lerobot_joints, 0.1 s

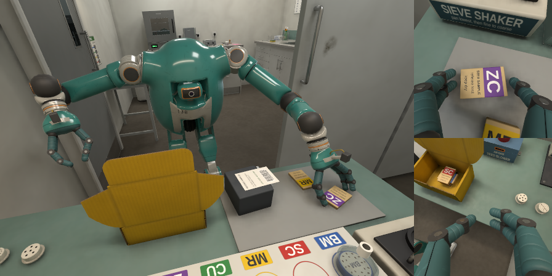R joints 11 76 27 121 82 -75 94, 464 -392 177, 52 23 -82, 42 -91 1, 23, tips 0 -21 145, 12 19 147, -12 19 147. L joints 54 50 -21 88 30 -77 131, 657 370 28, 54 19 -82, 24 -97 -6, 95, tips 0 56 146, 12 -56 147, -12 -55 146. Torso joints 416. Base. Camera 1003 -90 504, -85 15 -51, 21 98 -5
{"right_j1.pos": 11.1, "right_j2.pos": 76.1, "right_j3.pos": 26.6, "right_j4.pos": 121.4, "right_j5.pos": 81.7, "right_j6.pos": -75.1, "right_j7.pos": 93.8, "right_grip.pos": 19, "right_thumb_x.pos": 0.0, "right_thumb_y.pos": -21.0, "right_thumb_z.pos": 145.2, "right_index_x.pos": 11.5, "right_index_y.pos": 19.4, "right_index_z.pos": 146.6, "right_middle_x.pos": -11.5, "right_middle_y.pos": 19.4, "right_middle_z.pos": 146.6, "left_j1.pos": 54.0, "left_j2.pos": 49.7, "left_j3.pos": -20.8, "left_j4.pos": 87.8, "left_j5.pos": 29.7, "left_j6.pos": -77.1, "left_j7.pos": 130.8, "left_grip.pos": 75, "left_thumb_x.pos": 0.0, "left_thumb_y.pos": 56.4, "left_thumb_z.pos": 145.7, "left_index_x.pos": 11.5, "left_index_y.pos": -55.6, "left_index_z.pos": 146.8, "left_middle_x.pos": -11.5, "left_middle_y.pos": -55.3, "left_middle_z.pos": 146.4, "t1.pos": 416.3, "forward.pos": 0.0, "left.pos": 0.0, "turn_left.pos": 0.0}

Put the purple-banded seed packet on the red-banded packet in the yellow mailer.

{"right_j1.pos": 11.4, "right_j2.pos": 76.2, "right_j3.pos": 26.3, "right_j4.pos": 121.3, "right_j5.pos": 81.7, "right_j6.pos": -75.0, "right_j7.pos": 93.9, "right_grip.pos": 19, "right_thumb_x.pos": 0.0, "right_thumb_y.pos": -21.3, "right_thumb_z.pos": 145.3, "right_index_x.pos": 11.5, "right_index_y.pos": 19.8, "right_index_z.pos": 146.7, "right_middle_x.pos": -11.5, "right_middle_y.pos": 19.8, "right_middle_z.pos": 146.7, "left_j1.pos": 53.8, "left_j2.pos": 49.4, "left_j3.pos": -20.9, "left_j4.pos": 87.2, "left_j5.pos": 29.5, "left_j6.pos": -76.5, "left_j7.pos": 130.6, "left_grip.pos": 74, "left_thumb_x.pos": 0.0, "left_thumb_y.pos": 55.6, "left_thumb_z.pos": 145.8, "left_index_x.pos": 11.5, "left_index_y.pos": -53.5, "left_index_z.pos": 146.9, "left_middle_x.pos": -11.5, "left_middle_y.pos": -52.6, "left_middle_z.pos": 146.5, "t1.pos": 416.2, "forward.pos": 0.1, "left.pos": 0.0, "turn_left.pos": 0.0}
